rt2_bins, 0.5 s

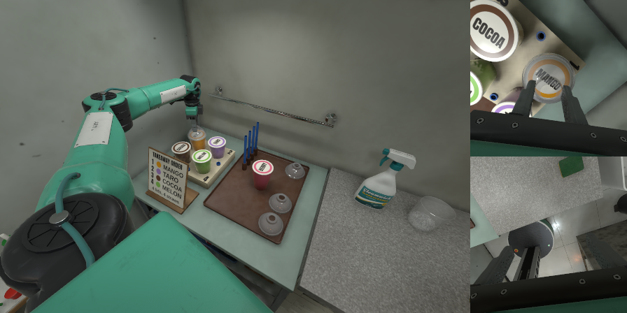R 488 -308 450, 0 0 -100, 0 -100 0, 110. L 596 713 175, -2 1 -100, 76 65 -1, 39. Base. Head 40 42. Camera 118 54 691, 57 48 -67, 64 -77 0

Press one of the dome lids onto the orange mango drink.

0 128 127 128 128 128 128 0 128 127 121 128 128 128 175 128 128 128 128 128
